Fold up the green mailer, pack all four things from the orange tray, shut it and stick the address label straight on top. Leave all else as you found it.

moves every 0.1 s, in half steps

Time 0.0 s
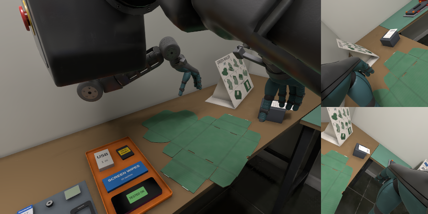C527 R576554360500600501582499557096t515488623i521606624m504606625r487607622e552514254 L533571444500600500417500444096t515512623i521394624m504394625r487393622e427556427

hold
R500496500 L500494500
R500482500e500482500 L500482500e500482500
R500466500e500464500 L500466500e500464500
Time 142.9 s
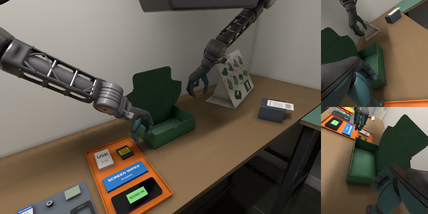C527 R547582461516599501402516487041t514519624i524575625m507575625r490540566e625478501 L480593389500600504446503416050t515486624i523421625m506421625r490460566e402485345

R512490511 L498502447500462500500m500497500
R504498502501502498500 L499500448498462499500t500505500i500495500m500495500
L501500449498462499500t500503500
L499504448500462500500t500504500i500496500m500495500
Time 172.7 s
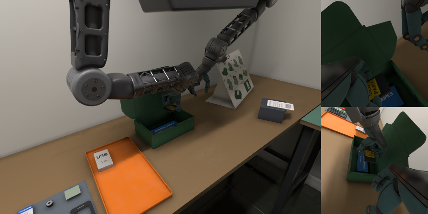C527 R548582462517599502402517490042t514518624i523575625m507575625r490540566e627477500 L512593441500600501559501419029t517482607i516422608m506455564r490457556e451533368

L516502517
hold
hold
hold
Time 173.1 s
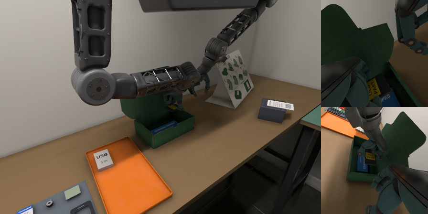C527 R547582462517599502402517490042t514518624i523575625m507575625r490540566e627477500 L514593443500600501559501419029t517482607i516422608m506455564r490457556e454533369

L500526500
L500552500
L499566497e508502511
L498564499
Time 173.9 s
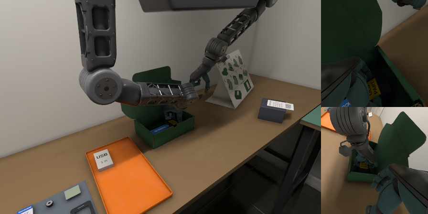C527 R548582462517599502402517490042t514518624i523575625m507575625r490540566e627477500 L514614443500600501559501419029t517482607i516422608m506455563r490457556e458534372

L499514502
L500514500t499491498i501510497m500500499
L500508500t500497499i500503499m500500499
L499502497t500501500i500499502m500500501
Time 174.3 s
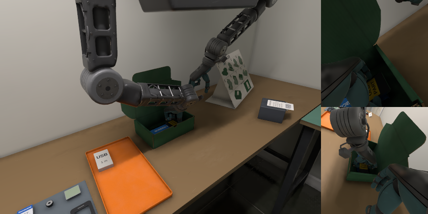C527 R547582462517599502402517490042t514518624i523575625m507575625r490540566e627477500 L514615444500600502559501419029t517483607i516422607m506455563r490457556e459534372

L497498496t500503503i500497506m500500501
L499496497t499505505i499495509
L498494499t499506506i500497507m500501505r500502504
L500490500t499504505i500495507m500501507r500501505
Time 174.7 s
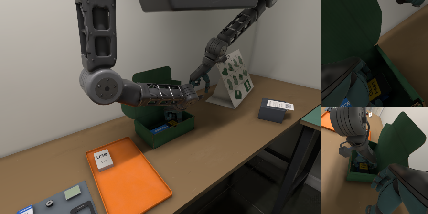C527 R548582462517599502402517490042t514518624i523575625m507575625r490540566e627477500 L514614443500600501559501419037t516489613i515416616m506456567r490458559e458534372

L500478500t499504506i500498503m500501507r500501505e490498502
L500466500m500500505r500501505
L499448502m500500503r500501504
L498436499t500501501i500499500m500500502r500501503
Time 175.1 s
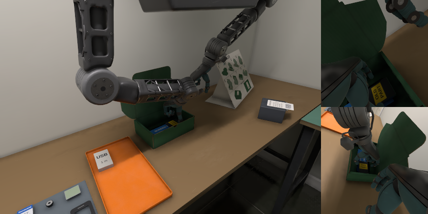C527 R547582462517599502402517490042t514518624i523575625m507575625r490540566e627477500 L514606443500600501559501419041t515492618i515415619m506457573r490459565e456534371

L491430491i500499501
L480434481t500501501e467492481
L465446467499496502500i500500501r500500501
L452458458499492502500t500501502i500499502
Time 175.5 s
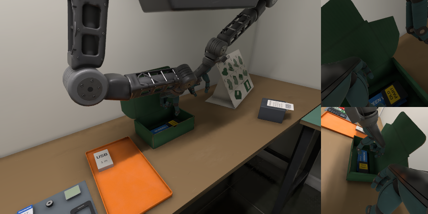C527 R547582462517599502402517490042t514518624i523575625m507575625r490540566e627477500 L510594439500600501559501419042t515493619i515413620m506457574r490460566e450532366

L447472451500478500500t500501501i500499501
L443482449500466500500t500501501i500499501
L446488448500460500500e484484456
L443492449499460502500t500501501i500500501e484482461
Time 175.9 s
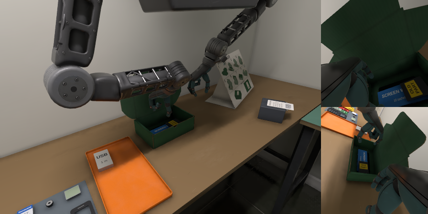C527 R548582462517599501402517490042t514518624i523575625m507575625r490540566e627477500 L498589429501600501575500434044t515494620i515412621m506457574r490459566e444528356

L440498450499460502500i500500501e485482459
L439500449499460502500t500501501i500500501e486480457
L440502450500460500500e485480459
L440504450500460500500t500501502i500499502e484478461
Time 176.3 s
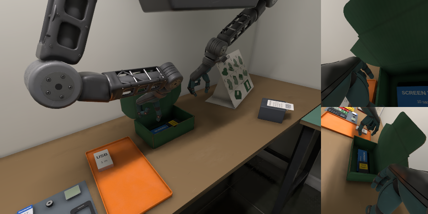C527 R547582462517599502402517490042t514518624i523575625m507575625r490540566e627477500 L484589417500600501592500461046t515495622i515412623m506457574r490459566e441524347

L440506450499460502500i500499501e485476463
L438506451499460502500t500501502i500499502e486474466
L439508453499460502500i500500501e486474466
L439510453500460500500i500500501e485476468
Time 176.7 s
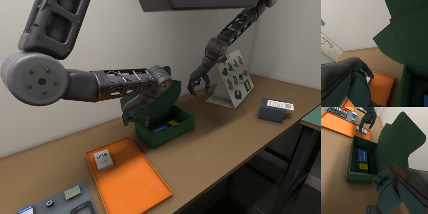C527 R547582462517599502402517490042t514518624i523575625m507575625r490540566e627477500 L473591408500600501599500486048t515496624i515410625m506457574r490459566e437519340

L439512451500460500500e483474471
L437512452499460502500i500499501
L436512454499460502500
L438514455500460500500t500501500
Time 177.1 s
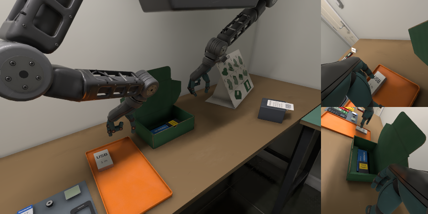C527 R547582462517599502402517490042t514518624i523575625m507575625r490540566e627477500 L459593398499600501599501515048t515496624i515409626m506457574r490459566e434513334

L438516455500460500500
L437516457499460502500i500499500
L436516459499460502500e479476487
L441516461500462500500
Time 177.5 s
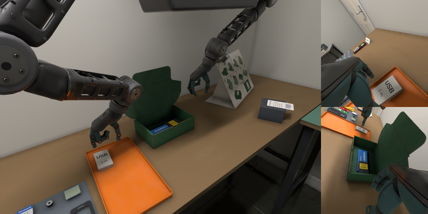C527 R548582462517599502402517490042t514518624i523575625m507575625r490540566e627477500 L445597388499600500589501546049t515497624i515409626m506457574r490459566e431507330

L461510476500476500500
hold
hold
hold
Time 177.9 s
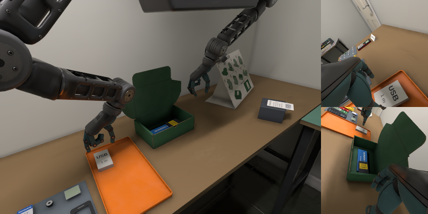C527 R547582462517599502402517490042t514518624i523575625m507575625r490540566e627477500 L441598386499600500585501552049t515497624i515409626m506457574r490459566e429505329

hold
Lt500502501i501498500m500500505
L500500500t500507501i504493500m499498521
Lt500511500i506491500m498477542
Lt500511498i506490499m500445543
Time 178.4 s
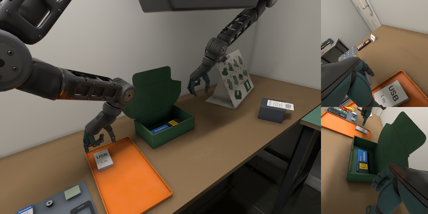C527 R547582462517599502402517490042t514518624i523575625m507575625r490540566e627477500 L441598386499600500585501552062t515505625i519401626m505453599r490459566e429505329

Lt500508498i505493498m501447526
Lm502464507
Lm501484500
hold
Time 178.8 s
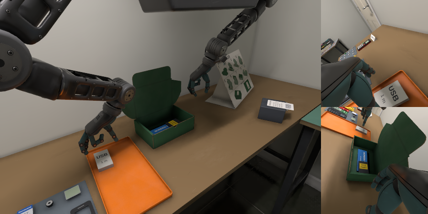C527 R547582462517599502402517490042t514518624i523575625m507575625r490540566e627477500 L441598386499600500585501552096t515512623i523398625m506399626r490459566e429505329

hold
hold
L497510501t500497501i500498500m500502500
L496518503500502500500t500494502i500501500m500504500
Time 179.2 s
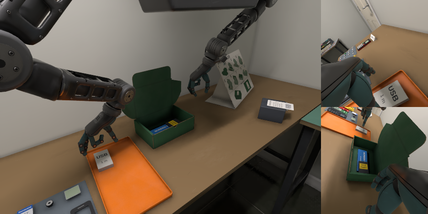C527 R547582462517599502402517490042t514518624i523575625m507575625r490540566e627477500 L441599386499600500585501552096t515512623i523398625m506395626r490459566e429506329

L496522504m500504500
L496522504500504500500t500493501i500501500m500501500r500500499
L496522503t500497500i500502500m500504500r500501500
L497522501t500499500m500502500
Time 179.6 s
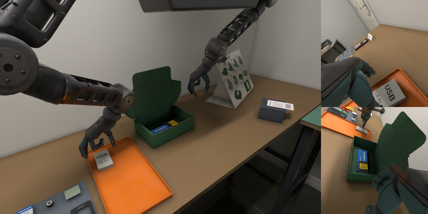C527 R547582462517599502402517490042t514518624i523575625m507575625r490540566e627477500 L440603386499600500586501550090t515504625i523400626m506399625r490460566e430508330

L497522501500502500500t500495501i500504501m500505500r500500498
L496522503500504500500t500496500i500504500m500505500r500499500
L498522504
L499522502500502500500i500502499m500505500r500500501
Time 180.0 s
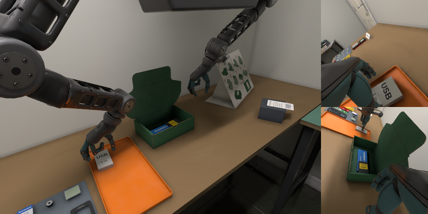C527 R547582462517599502402517490042t514518624i523575625m507575625r490540566e627477500 L440609387499600500587501549080t515500625i523405626m506405625r490459566e432510331

L500522500500502500500t500498500i501503500m500505500
L498522499t500497500i501504500m500504500
L500524500501502498500i500504500
L500524500t500500499i500499500
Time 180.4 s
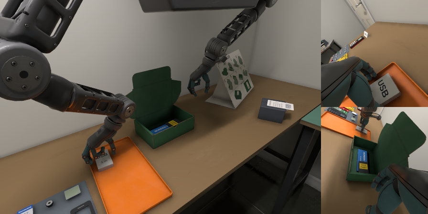C527 R547582462517599502402517490042t514518624i523575625m507575625r490540566e627477500 L440613387500600500588500547073t515497625i524410626m506410625r490460566e433511332

L500524500t500497500i500501500m500503500r500500499e504510511
L500522500t500498500m500501500r500500501e504510511
L498516499t500496501i500503500m500502500r500500499
L500506500500500500500t500500499i500501500m500498500r500500501
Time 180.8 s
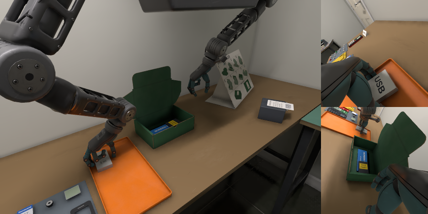C527 R547582462517599502402517490042t514518624i523575625m507575625r490540566e627477500 L440617387499600500588501547069t515496625i524411626m506413625r490460566e434513334

Lt500497500i500504500m500505501
Lt500496500m500505500
Lt500494500i500504500
L501506498t500495500i500504500m500505500
